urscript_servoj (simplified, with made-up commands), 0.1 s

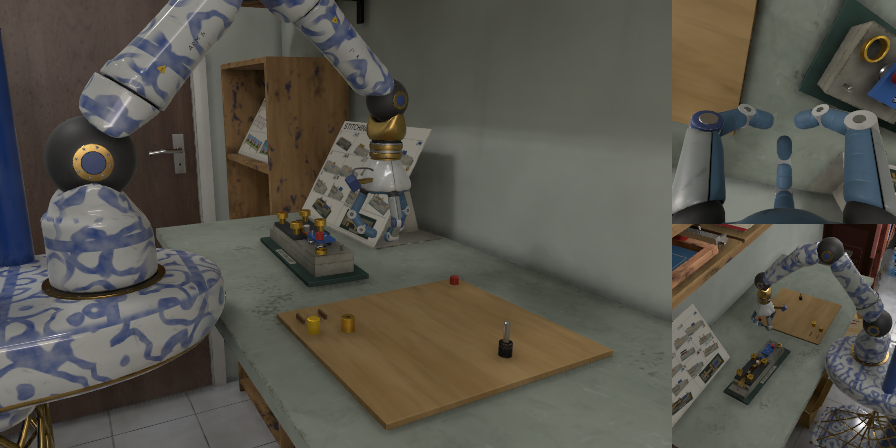R joints 0 35 7 97 -5 49 -71, 542 47 84, -1 1 -100, 17 99 0, 26, tips 0 -21 132, 18 10 132, -18 11 132. Torso joints 588. Base. Camera 39 -784 351, 42 87 -24, 90 -44 -1
servoj([-0.0012, 0.6066, 0.1253, 1.6988, -0.0862, 0.8495, -1.2429])
rq_move(208)
set_thumb([0.000, -0.021, 0.132])
set_index([0.018, 0.010, 0.132])
set_middle([-0.018, 0.011, 0.132])
set_torso([0.588])
set_base([0.000, 0.000, 0.0000])

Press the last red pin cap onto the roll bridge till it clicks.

servoj([0.0493, 0.7091, 0.0983, 1.5582, -0.0850, 0.8829, -1.2583])
